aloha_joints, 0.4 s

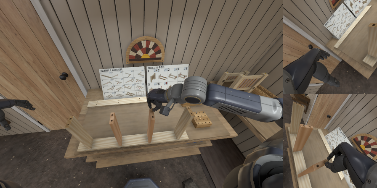R joints 55 91 -83 123 74 -57 30, 422 -80 1181, 8 7 -99, 73 67 10, 1, tips 15 34 125, 16 57 126, 7 44 68, -10 41 60, -22 41 54. L joints 84 65 -43 75 75 -95 -41, 419 548 1168, 0 0 -100, -95 30 0, 94, tips 15 8 124, 21 -102 126, 4 -101 125, -12 -102 121, -28 -100 105. Torso joints 726. Base. Head -4 45. Camera 114 -4 1590, 71 -5 -71, -7 -100 0
[1.461, 1.134, -0.758, 1.307, 1.306, -1.659, -0.711, 0.98, 0.015, 0.008, 0.124, 0.021, -0.102, 0.126, 0.004, -0.101, 0.125, -0.012, -0.102, 0.121, -0.028, -0.100, 0.105, 0.957, 1.583, -1.445, 2.138, 1.290, -1.003, 0.530, 0.01, 0.015, 0.034, 0.125, 0.016, 0.057, 0.126, 0.007, 0.044, 0.068, -0.010, 0.041, 0.060, -0.022, 0.041, 0.054, 0.726, 0.000, 0.000, 0.000, -0.070, 0.784]

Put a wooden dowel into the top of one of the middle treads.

[1.461, 1.134, -0.758, 1.307, 1.306, -1.659, -0.711, 0.98, 0.015, 0.008, 0.124, 0.021, -0.102, 0.126, 0.004, -0.101, 0.125, -0.012, -0.102, 0.121, -0.028, -0.101, 0.105, 0.957, 1.583, -1.445, 2.139, 1.290, -1.003, 0.531, 0.09, 0.015, 0.029, 0.125, 0.015, 0.064, 0.126, 0.007, 0.043, 0.072, -0.010, 0.039, 0.063, -0.022, 0.040, 0.056, 0.726, 0.000, 0.000, 0.000, -0.070, 0.784]
